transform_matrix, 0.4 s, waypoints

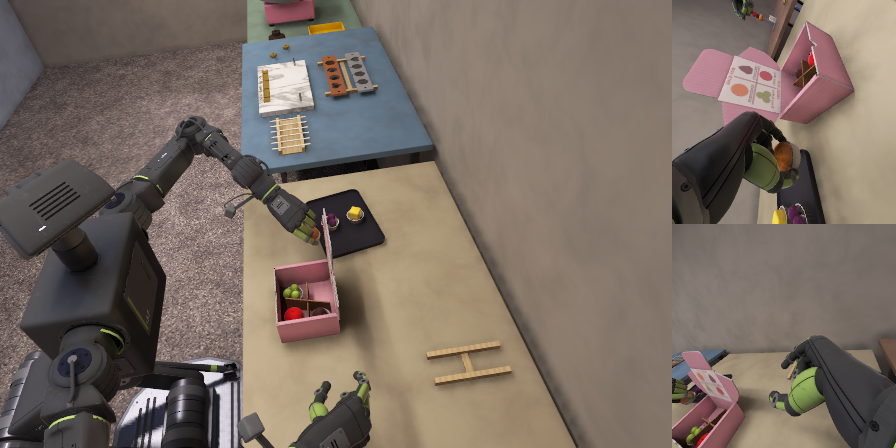R 492 -343 218, 13 86 -49, 97 0 26, 24, tips 15 20 124, 15 74 125, 6 44 74, -10 40 66, -21 39 59. L 479 141 77, 52 3 -85, -33 93 -17, 27, tips 15 -17 124, 16 -75 125, 6 -44 67, -10 -42 59, -21 -40 54. Base. Camera 481 -704 923, 6 72 -69, 98 -16 -8
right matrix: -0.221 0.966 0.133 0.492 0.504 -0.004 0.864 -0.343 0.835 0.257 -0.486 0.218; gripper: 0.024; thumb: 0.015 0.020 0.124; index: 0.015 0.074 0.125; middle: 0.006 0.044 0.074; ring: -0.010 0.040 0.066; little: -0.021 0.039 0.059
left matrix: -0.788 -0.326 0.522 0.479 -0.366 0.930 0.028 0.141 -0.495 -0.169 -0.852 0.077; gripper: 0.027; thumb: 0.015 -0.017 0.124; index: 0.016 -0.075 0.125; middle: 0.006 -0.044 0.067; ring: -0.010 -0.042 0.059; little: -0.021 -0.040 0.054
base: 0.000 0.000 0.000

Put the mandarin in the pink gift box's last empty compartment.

right matrix: -0.220 0.966 0.133 0.492 0.504 -0.004 0.864 -0.343 0.835 0.257 -0.486 0.218; thumb: 0.014 0.020 0.124; ring: -0.010 0.041 0.066; little: -0.021 0.039 0.060
left matrix: -0.720 -0.494 0.488 0.460 -0.504 0.855 0.121 0.061 -0.477 -0.160 -0.864 0.114; gripper: 0.012; thumb: 0.015 -0.023 0.124; index: 0.016 -0.070 0.124; ring: -0.011 -0.042 0.059
